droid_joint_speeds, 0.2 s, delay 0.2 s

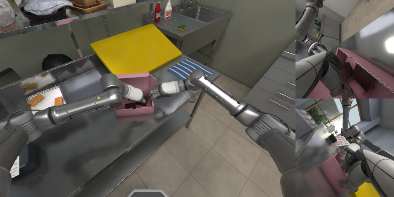R joints 40 38 -38 90 114 -56 -88, 632 -44 918, 23 58 -78, -32 81 50, 30, tips 15 28 134, 25 74 135, 7 73 136, -10 44 71. L joints 43 42 -57 114 47 -57 -35, 623 70 906, 53 7 -85, 10 98 15, 44, tips 12 -10 134, 16 -93 136, 7 -47 80, -11 -43 71. Torso joints 783. Base. Head 0 49. Camera 133 0 1478, 66 0 -75, 0 -100 0

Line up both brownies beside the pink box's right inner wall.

[0.00, 0.00, 0.00, 0.00, 0.00, 0.00, 0.00, 0.73, 0.000, 0.000, 0.000, 0.000, 0.000, 0.000, 0.000, 0.000, 0.000, 0.000, 0.000, 0.000, 0.01, -0.03, -0.07, -0.24, 0.42, 0.49, -0.64, 0.58, 0.000, 0.000, 0.000, 0.000, 0.000, 0.000, 0.000, 0.000, 0.000, 0.000, 0.000, 0.000, 0.000, 0.000, 0.000, 0.00, 0.00, 0.00]
